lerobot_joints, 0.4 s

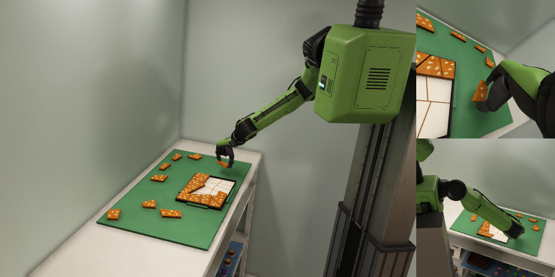R joints -36 52 92 -50 89, 248 -555 916, -8 -11 -99, 54 -84 5, 31, tips 15 13 124, 15 75 126, 6 44 67, -10 41 60. Torso joints 925. Base. Camera 623 964 1618, -18 -92 -36, -98 16 7
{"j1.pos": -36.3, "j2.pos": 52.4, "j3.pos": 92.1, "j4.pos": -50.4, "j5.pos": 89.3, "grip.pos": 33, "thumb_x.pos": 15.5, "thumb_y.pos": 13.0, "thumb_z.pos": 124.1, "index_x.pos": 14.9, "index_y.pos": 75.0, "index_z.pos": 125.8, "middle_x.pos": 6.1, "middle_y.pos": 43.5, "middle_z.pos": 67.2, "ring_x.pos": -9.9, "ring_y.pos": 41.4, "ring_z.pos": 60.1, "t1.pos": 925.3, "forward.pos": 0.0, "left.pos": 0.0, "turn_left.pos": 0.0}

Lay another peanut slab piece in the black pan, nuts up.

{"j1.pos": -26.1, "j2.pos": 43.2, "j3.pos": 96.4, "j4.pos": -71.5, "j5.pos": 92.7, "grip.pos": 17, "thumb_x.pos": 14.5, "thumb_y.pos": 18.0, "thumb_z.pos": 124.1, "index_x.pos": 15.1, "index_y.pos": 69.6, "index_z.pos": 124.5, "middle_x.pos": 6.1, "middle_y.pos": 43.6, "middle_z.pos": 67.1, "ring_x.pos": -9.9, "ring_y.pos": 41.4, "ring_z.pos": 60.0, "t1.pos": 925.3, "forward.pos": 0.0, "left.pos": 0.0, "turn_left.pos": 0.0}
